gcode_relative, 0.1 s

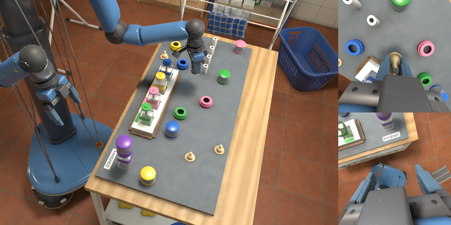R 375 -54 1081, 28 16 -95, 48 -88 0, 94. L 395 526 971, 7 14 -99, 91 -41 0, 24. Base. Camera 1055 -232 1950, -44 42 -80, 62 78 7

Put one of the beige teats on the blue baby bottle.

T2 G91 G1 X-15.1 Y-12.0 Z9.2 A-0.2 B0.3 C-2.2 S19.1
